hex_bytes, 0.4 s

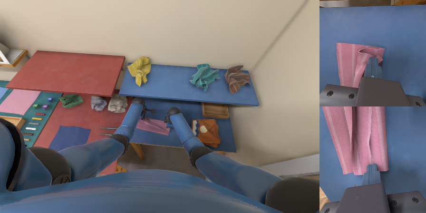R 71 931 396, -6 100 6, 18 -5 98, 0. L -126 923 457, 2 100 5, 31 -5 95, 0. Base. Camera 1753, 0 86 52, 100 0 0

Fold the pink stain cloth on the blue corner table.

80080C7D37E780481BF3A8037FA7DC7AA7FE800FFF800800800
